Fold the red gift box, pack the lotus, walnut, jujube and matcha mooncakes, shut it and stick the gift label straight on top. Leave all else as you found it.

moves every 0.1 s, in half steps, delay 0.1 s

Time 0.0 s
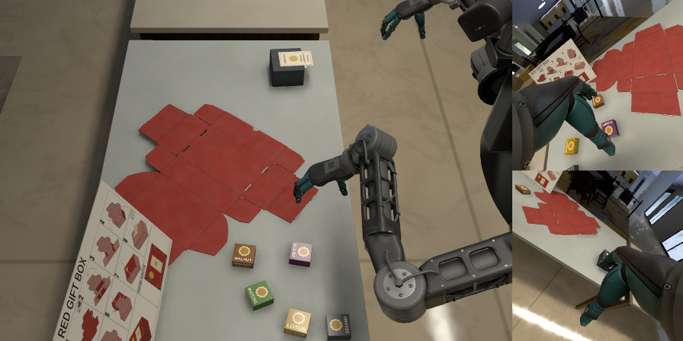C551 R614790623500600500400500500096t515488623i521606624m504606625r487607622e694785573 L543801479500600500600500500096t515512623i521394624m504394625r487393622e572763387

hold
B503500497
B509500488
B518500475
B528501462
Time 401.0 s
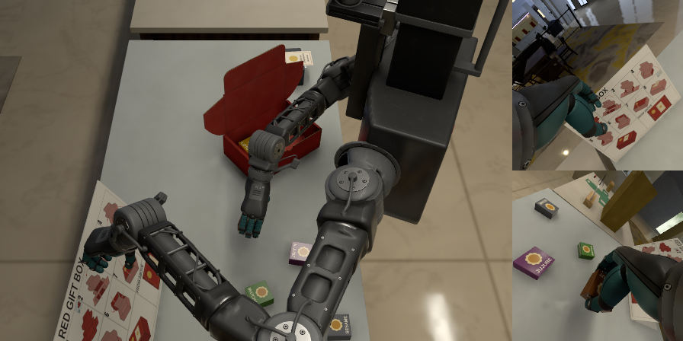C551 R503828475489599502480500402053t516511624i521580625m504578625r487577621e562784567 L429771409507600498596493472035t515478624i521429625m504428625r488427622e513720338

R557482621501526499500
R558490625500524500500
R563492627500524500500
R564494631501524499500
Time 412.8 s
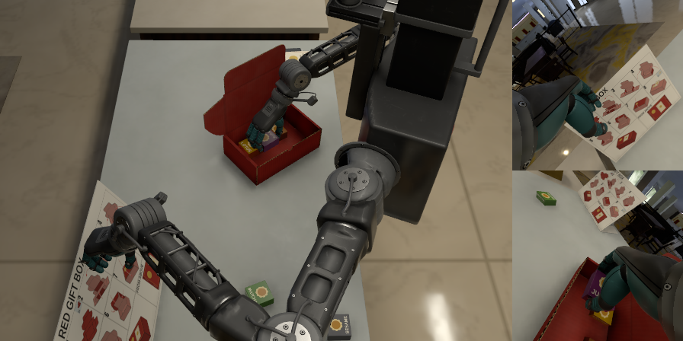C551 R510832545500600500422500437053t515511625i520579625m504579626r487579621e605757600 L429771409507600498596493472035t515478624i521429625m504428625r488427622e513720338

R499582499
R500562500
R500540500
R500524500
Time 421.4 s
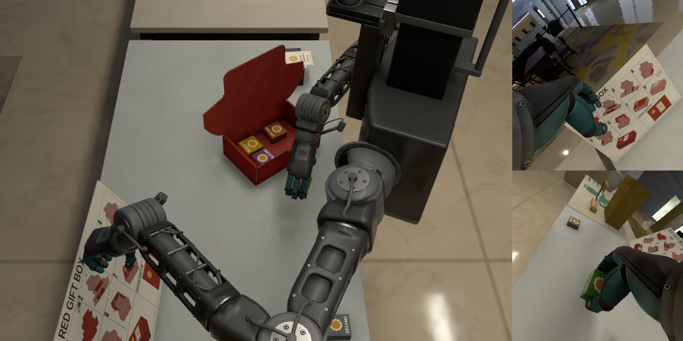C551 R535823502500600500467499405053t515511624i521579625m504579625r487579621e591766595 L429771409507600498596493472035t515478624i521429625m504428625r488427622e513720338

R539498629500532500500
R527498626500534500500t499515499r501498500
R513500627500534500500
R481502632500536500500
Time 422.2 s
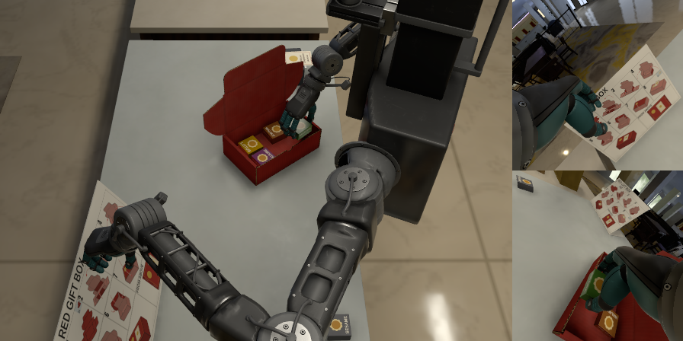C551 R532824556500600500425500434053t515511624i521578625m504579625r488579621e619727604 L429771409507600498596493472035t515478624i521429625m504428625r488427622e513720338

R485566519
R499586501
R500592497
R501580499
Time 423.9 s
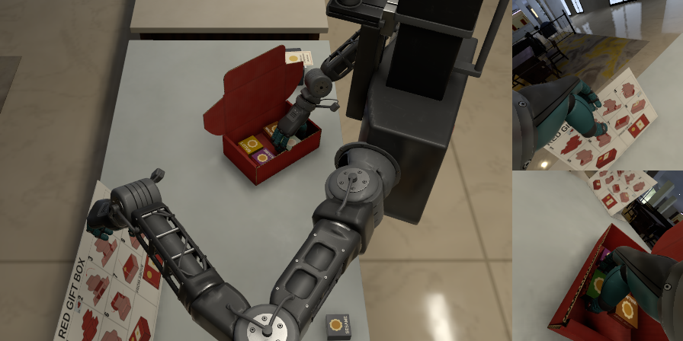C551 R529849560500600500422500437057t515508624i521580625m504581625r488581621e611744603 L429767431513598515594493466035t515478624i521429625m504428625r488427622e503722343

R501436501t500495500i500509500m500509500 L497478650538508489500e428506556
R500440500m500505500r500505500 L496476652539508487500e429512568
R500442497t500501500 L497478650538508486500
R501440499500498500500 L497480647538508486500
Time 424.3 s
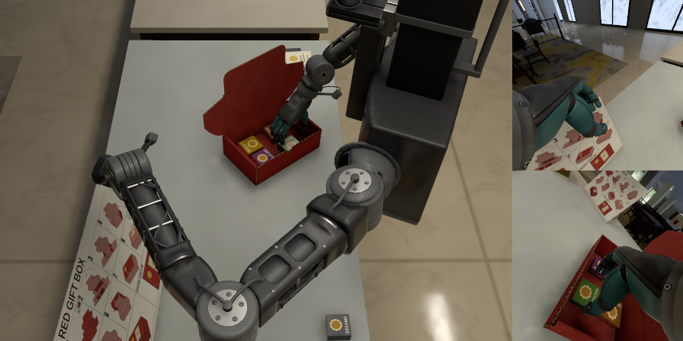C551 R529835560500600500422500437073t515502624i521590625m504591625r488591622e615735605 L428762463524589540591494459035t515478624i521429625m504428625r488427622e488724356

R501440499503492500500 L497484639535506486500
R497438497507484501500 L498484629532506486500e452524578
R494438495510470504500 L497486615528504488500e459520576
R493438493514456505500 L495486596525504491500e471520563
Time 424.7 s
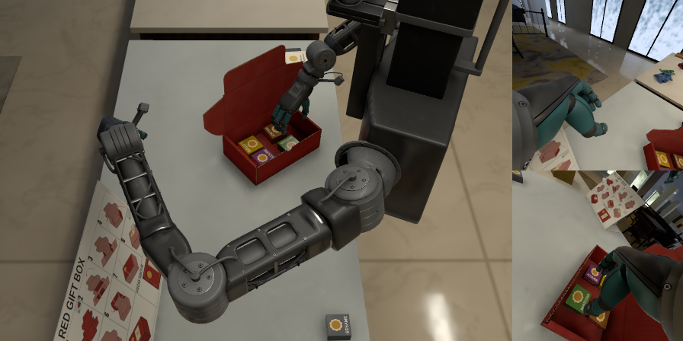C551 R529824560499600502425501434073t515503624i521591625m504591625r488591622e617728605 L429758490534575557588495453035t515478624i521429625m504428625r488427622e475730373

R491436492519444509500 L498492558
R490436490522434512500
R490438490522426518500
R488438492519422523500
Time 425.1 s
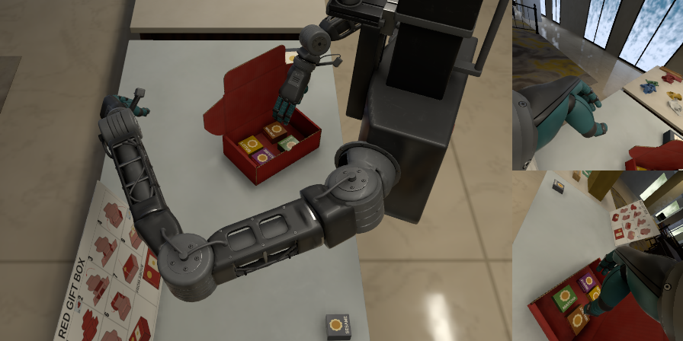C551 R527809559489598514457508410073t515503624i521591625m504591625r488591622e617726605 L428755507540565565587496450035t515478624i521429625m504428625r488427622e471732382

R488438495517418526500 L500500500501500499500
R488440495514416529500
R487444496508416532500 L500500500500500500500
R487448499501420531500
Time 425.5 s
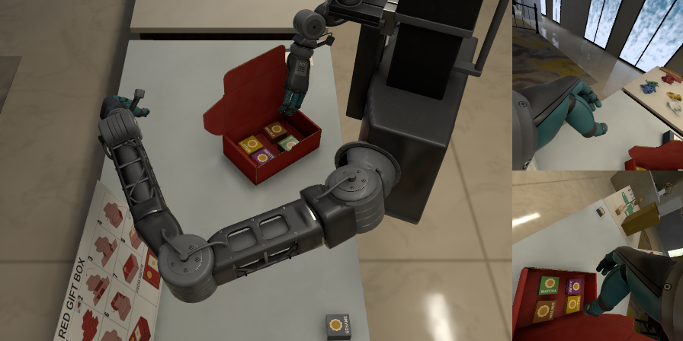C551 R524797558465593513505516401073t515503624i521591625m504591625r488591622e616725605 L428755507540564565587496450035t515478624i521429625m504428625r488427622e471733382

R487450502497426530500
R486452501494432527500
R486458501491440522500
R487464502489450517500
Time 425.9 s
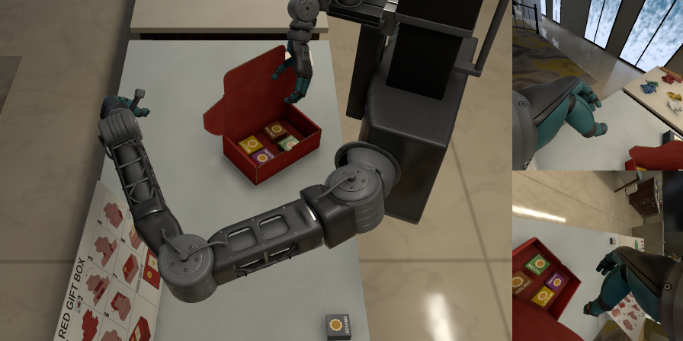C551 R520785556444582487553523418073t515503624i521591625m504591625r488591622e615725606 L428755507540564565587496450035t515478624i521429625m504428625r488427622e471733382

R492478500493470510500
hold
hold
hold
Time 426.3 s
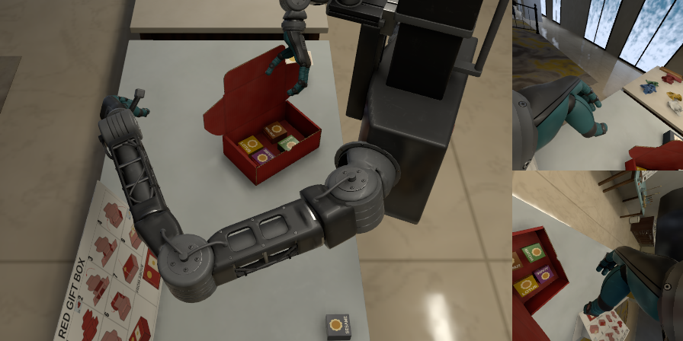C551 R518779556443574466572526436073t515503624i521591625m504591625r488591622e611728606 L428755507540564565587496450035t515478624i521429625m504428625r488427622e471733382

B499499496
B494497484
B488495467
B482492451
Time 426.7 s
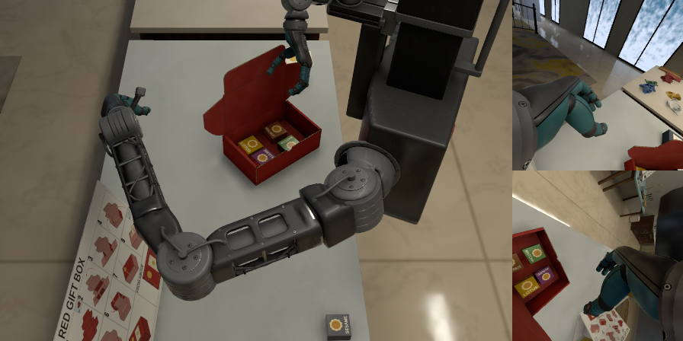C551 R519779556442574466571526435073t515503624i521591625m504591625r488591622e615728606 L429755508540564565586496450035t515478624i521429625m504428625r488427622e471733384

R504500501 B477489440
B475487433
L501502499 B476486431
B478485435
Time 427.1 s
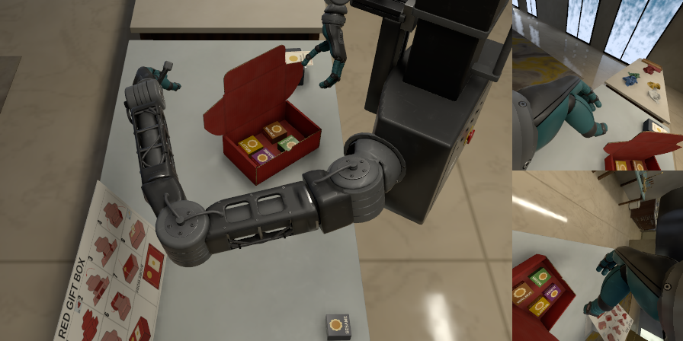C551 R546779566437574477559526423073t515503624i521591625m504591625r488591622e648727598 L449755534552564557576496435035t515478624i521429625m504428625r488427622e469733403

B482486444
B486489456
B492493472
B497497489
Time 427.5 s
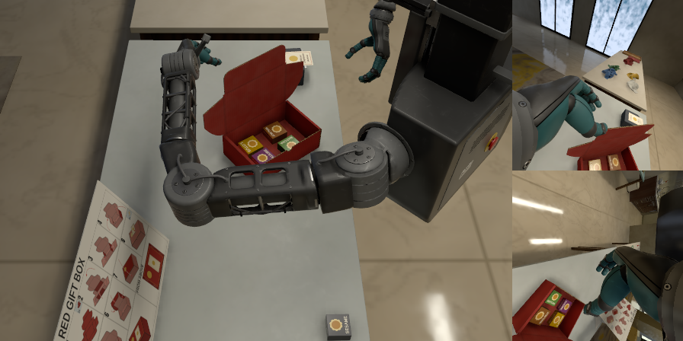C551 R574779572434574488545526415073t515503624i521591625m504591625r488591622e679727586 L473756557560564547564496423035t515478624i521429625m504428625r488427622e470733425

hold
hold
hold
hold
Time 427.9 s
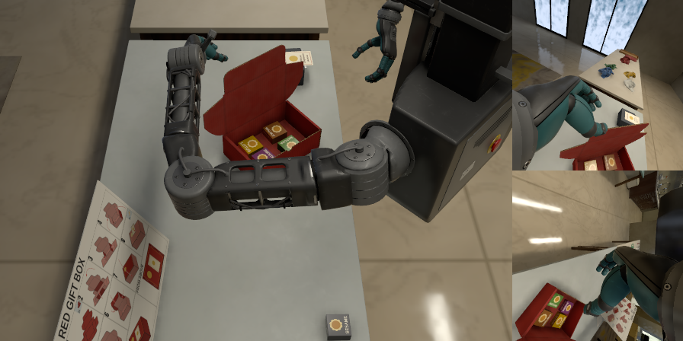C551 R577779572434574489543526414073t515503624i521591625m504591625r488591622e682728585 L475756559561564546563496422035t515478624i521429625m504428625r488427622e470733427

hold
hold
R469514531t500507500i500492500m500493500r500493500 L500534503t500499500i500501500r500501500
R436528563t500512500i500487500m500488500r500488500 L500570506
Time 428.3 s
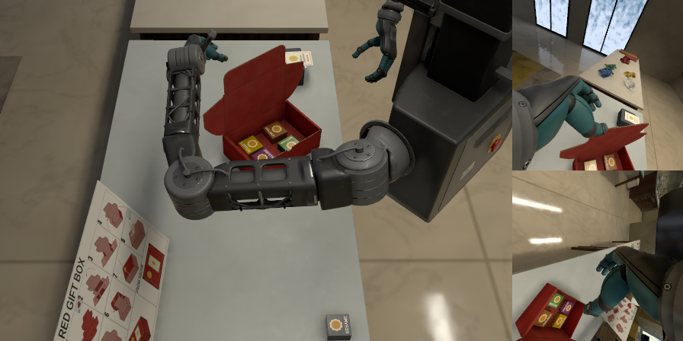C551 R577779572434574489543526414073t515503624i521591625m504591625r488591622e682728585 L475756559561564546563496422035t515478624i521429625m504428625r488427622e470733427

R411538584t500511500i500487500m500488500r500488500 L497586509
R403544593500502500500t500511500i500488500m500488500r500488500 L499576510
R397546599t500510500i500495500m500495500r500495500e381558526 L508558512
R399546597t500504500i500495500m500495500r500495500e376542519 L513538515
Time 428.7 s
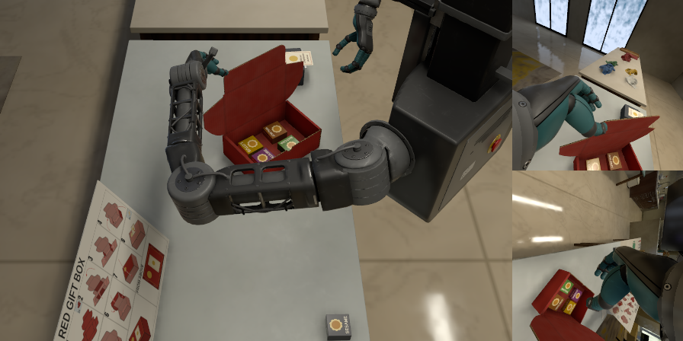C551 R560786588434574489544526414046t515515625i521575625m504577625r488577622e664743591 L476771561561564546563496422034t515478624i521429625m504428625r488428622e471739429

R407540588t500503500i500498500m500497500r500497500e381528510 L523526519
R423536574m500499500e397518502 L528524520
R456522544501502501500t501507498i500496499m500498499e439508501 L529526519
R485508516t500503500i500499500 L525524518
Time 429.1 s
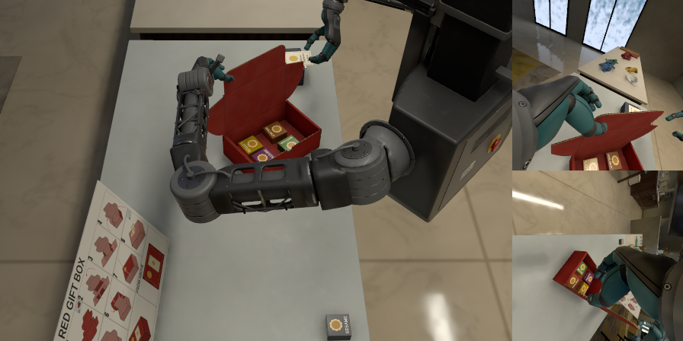C551 R541795606434575489544525414035t515521625i521571625m504572625r488572622e639750594 L480778565561564546563496422034t515478624i521429625m504428625r488428622e472742432

Rt500500501i500501500m500499500 L517516511
Rt500498501 L507506504500502500500e500496506
Rt500499500
hold
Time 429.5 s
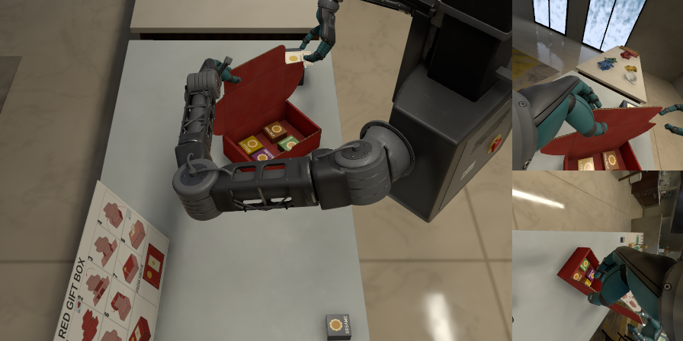C551 R539796608434574490543526414032t515523625i521571625m504571625r488572622e637750594 L484781567562564546562496422034t515478624i521429625m504428625r488428622e472743435

hold
hold
hold
L499502499
hold
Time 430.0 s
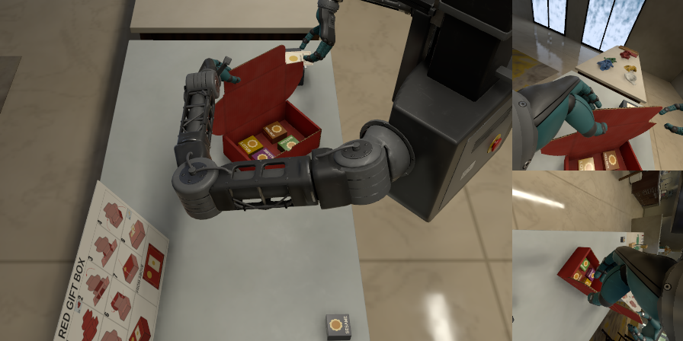C551 R539796608434574490543526414033t515523624i521571625m504571625r488572622e637750594 L483781567562564546562496422034t515478624i521429625m504428625r488428622e472743435

hold
hold
Lt500496500i500505500m500505500r500505500
hold
Li500505500m500505500r500505500
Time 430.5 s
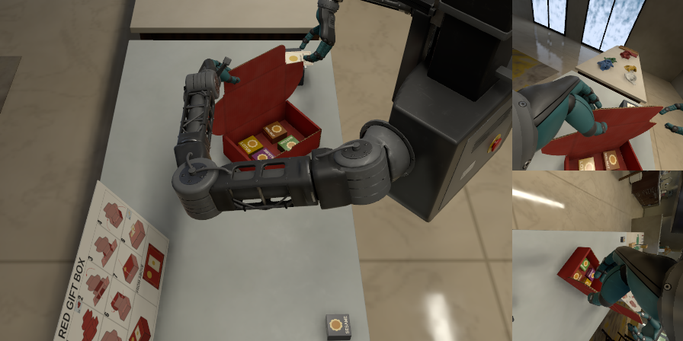C551 R539796608434574490543526414033t515523624i521571625m504571625r488572622e637750594 L483782567562564546562496422029t515476624i521432626m504431625r488431622e472743435

Lt500497500i500505500m500505500r500505500
Lt500497500i500505500m500505500r500505500
Lt500497500i500506500m500505500r500505500
Lt500497500i500506500m500505500r500505500
